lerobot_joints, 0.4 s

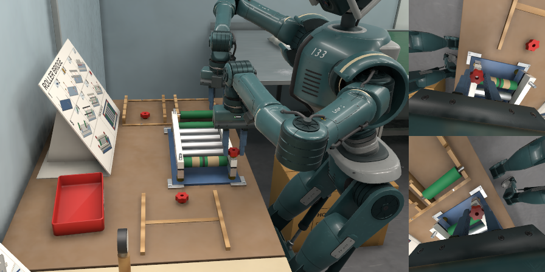R joints 115 43 -112 127 -78 76 9, 345 -146 92, 0 0 -100, -94 34 0, 31. L joints 86 45 -81 127 -88 97 -10, 346 144 93, 0 0 -100, 100 -2 0, 31. Torso joints 352. Base. Camera 557 1135 647, -12 -88 -45, -99 12 3
{"right_j1.pos": 114.7, "right_j2.pos": 43.4, "right_j3.pos": -112.1, "right_j4.pos": 127.4, "right_j5.pos": -78.5, "right_j6.pos": 75.9, "right_j7.pos": 9.0, "right_grip.pos": 28, "left_j1.pos": 86.2, "left_j2.pos": 45.4, "left_j3.pos": -80.8, "left_j4.pos": 126.7, "left_j5.pos": -88.2, "left_j6.pos": 96.7, "left_j7.pos": -10.1, "left_grip.pos": 28, "t1.pos": 351.8, "forward.pos": 0.0, "left.pos": 0.0, "turn_left.pos": 0.0}

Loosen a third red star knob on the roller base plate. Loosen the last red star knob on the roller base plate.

{"right_j1.pos": 111.9, "right_j2.pos": 44.4, "right_j3.pos": -108.7, "right_j4.pos": 127.7, "right_j5.pos": -80.0, "right_j6.pos": 78.2, "right_j7.pos": -40.3, "right_grip.pos": 25, "left_j1.pos": 87.5, "left_j2.pos": 45.6, "left_j3.pos": -82.3, "left_j4.pos": 126.8, "left_j5.pos": -87.7, "left_j6.pos": 95.6, "left_j7.pos": 40.3, "left_grip.pos": 25, "t1.pos": 352.0, "forward.pos": -0.2, "left.pos": -0.1, "turn_left.pos": 0.0}
